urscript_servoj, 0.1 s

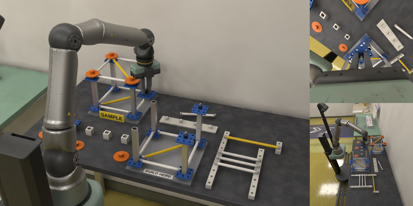R joints -11 16 -30 100 9 67 -71, 500 -113 253, -1 0 -100, 76 -66 -1, 15. Torso joints 530. Base. Camera -714 -633 1032, 78 31 -54, 36 -93 -2
servoj([-0.1979, 0.2849, -0.5301, 1.7397, 0.1524, 1.1694, -1.2321])
rq_move(220)
set_torso([0.530])
set_base([0.000, 0.000, 0.0000])

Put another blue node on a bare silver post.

servoj([-0.1410, 0.3401, -0.5247, 1.6471, 0.1759, 1.2133, -1.3136])
rq_move(255)
set_base([0.000, 0.000, 0.0001])
